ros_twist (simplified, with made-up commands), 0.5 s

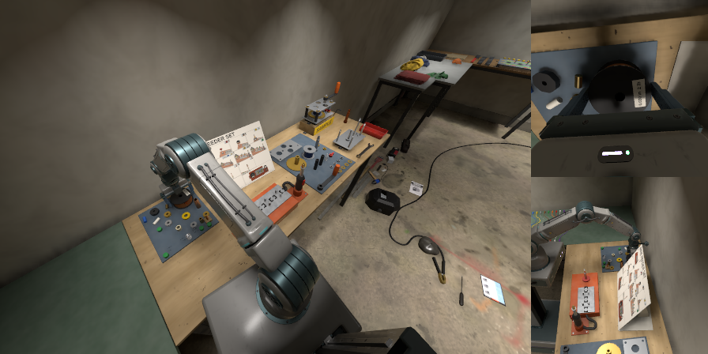R 668 181 39, 0 0 -100, 19 -98 0, 110. Base. Camera -9 108 765, 57 -36 -73, -54 -84 0

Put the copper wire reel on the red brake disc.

twist: {linear: {x: 0.000, y: 0.000, z: 0.007}, angular: {x: 0.00, y: 0.00, z: 0.00}}
gripper: {position: 0.085}
cmd_vel: {linear: {x: 0.000, y: 0.000}, angular: {z: 0.000}}
